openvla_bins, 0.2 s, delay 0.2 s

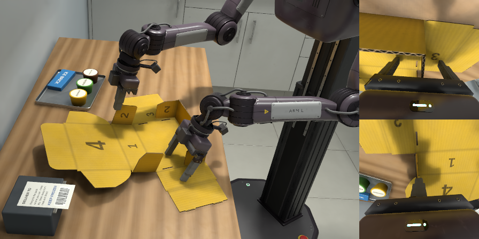R -192 -43 1218, -30 83 48, 42 56 -71, 0. L -8 128 1135, -49 79 36, 39 57 -72, 104. Base. Camera 784, 10 -81 -58

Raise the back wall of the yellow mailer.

145 126 135 128 126 131 0 128 128 128 128 128 128 242 128 128 128
